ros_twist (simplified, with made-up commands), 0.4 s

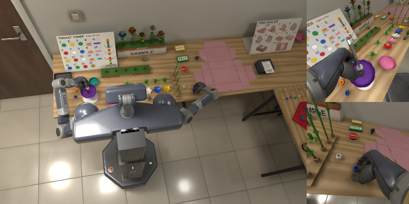R 376 -583 15, 10 41 -91, 97 -25 0, 25, tips 15 19 125, 15 75 125, 6 43 74, -10 40 66, -21 39 60. L 427 247 162, -21 -37 -91, -87 50 0, 10, tips 16 -28 124, 15 -62 125, 7 -43 68, -10 -42 60, -21 -41 54. Base. Camera -390 35 1685, 38 -15 -91, -17 -98 8

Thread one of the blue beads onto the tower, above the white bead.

right_twist: {linear: {x: 0.000, y: 0.000, z: 0.000}, angular: {x: 0.00, y: 0.00, z: 0.00}}
right_gripper: {position: 0.025}
right_thumb: {thumb_x: 0.000, thumb_y: 0.000, thumb_z: 0.000}
right_index: {index_x: 0.000, index_y: 0.000, index_z: 0.000}
right_middle: {middle_x: 0.000, middle_y: 0.000, middle_z: 0.000}
right_ring: {ring_x: 0.000, ring_y: 0.000, ring_z: 0.000}
right_little: {little_x: 0.000, little_y: 0.000, little_z: 0.000}
left_twist: {linear: {x: 0.000, y: -0.001, z: -0.075}, angular: {x: 0.00, y: 0.00, z: 0.00}}
left_gripper: {position: 0.000}
left_thumb: {thumb_x: 0.000, thumb_y: 0.000, thumb_z: 0.000}
left_index: {index_x: 0.000, index_y: 0.000, index_z: 0.000}
left_middle: {middle_x: 0.000, middle_y: 0.000, middle_z: 0.000}
left_ring: {ring_x: 0.000, ring_y: 0.000, ring_z: 0.000}
left_little: {little_x: 0.000, little_y: 0.000, little_z: 0.000}
cmd_vel: {linear: {x: 0.000, y: 0.000}, angular: {z: 0.000}}
